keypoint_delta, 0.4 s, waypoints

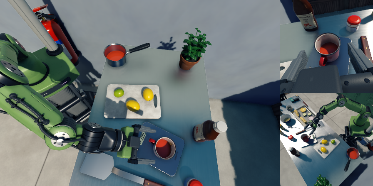R 59 507 27, 85 52 -8, -9 -1 -100, 94. Camera 659, 3 90 43, 100 -3 0

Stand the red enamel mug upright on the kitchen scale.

R500498500499500500499500500
